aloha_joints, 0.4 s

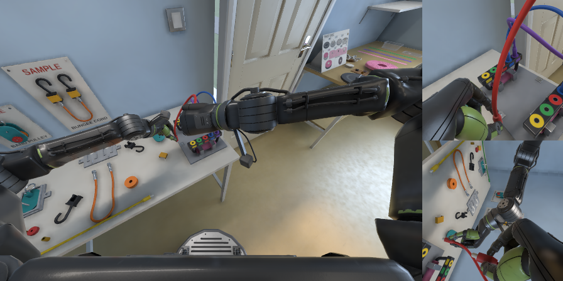R joints 107 33 -98 129 49 -39 -1, 418 56 1090, 76 21 -61, -27 96 0, 3, tips 17 33 124, 16 58 126, 7 45 63, -10 43 55, -22 41 50. L joints 67 56 -79 113 44 -55 86, 517 164 919, 7 -41 -91, -98 -18 1, 3, tips 15 -34 124, 17 -59 125, 6 -45 63, -11 -42 56, -22 -42 51. Torso joints 425. Base. Head 0 50. Camera 99 0 1389, 64 0 -77, 0 -100 0
[1.165, 0.976, -1.374, 1.979, 0.774, -0.967, 1.497, 0.03, 0.015, -0.034, 0.124, 0.017, -0.059, 0.125, 0.006, -0.045, 0.063, -0.011, -0.042, 0.056, -0.022, -0.042, 0.051, 1.861, 0.576, -1.718, 2.252, 0.850, -0.683, -0.016, 0.04, 0.017, 0.033, 0.124, 0.016, 0.058, 0.126, 0.007, 0.045, 0.063, -0.010, 0.043, 0.055, -0.022, 0.041, 0.050, 0.425, 0.000, 0.000, 0.000, 0.001, 0.872]

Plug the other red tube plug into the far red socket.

[1.277, 0.821, -1.344, 1.759, 0.860, -1.057, 1.437, 0.00, 0.017, -0.050, 0.119, 0.019, -0.044, 0.119, 0.006, -0.045, 0.063, -0.011, -0.043, 0.056, -0.022, -0.042, 0.051, 1.678, 0.574, -1.743, 2.160, 0.610, -0.780, 0.081, 0.00, 0.018, 0.046, 0.120, 0.018, 0.047, 0.122, 0.007, 0.044, 0.063, -0.010, 0.042, 0.056, -0.021, 0.041, 0.050, 0.425, 0.000, 0.000, 0.000, 0.002, 0.872]
